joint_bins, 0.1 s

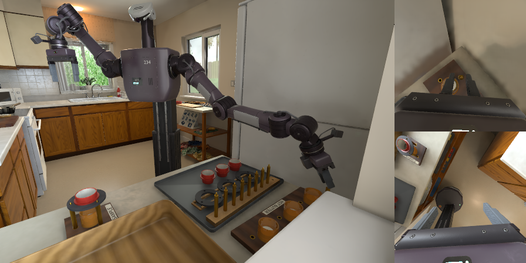R joints -9 139 37 122 -75 51 150, 375 -237 460, 0 0 -100, 0 -100 0, 110. L joints 22 42 33 45 9 -70 43, 377 818 115, -6 47 -88, 99 14 1, 27. Torso joints 818. Base. Camera 1059 557 452, -93 -27 -26, -27 96 -1

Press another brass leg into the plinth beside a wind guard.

128 128 128 128 128 128 128 255 116 122 135 149 131 116 126 62 128 128 128 128
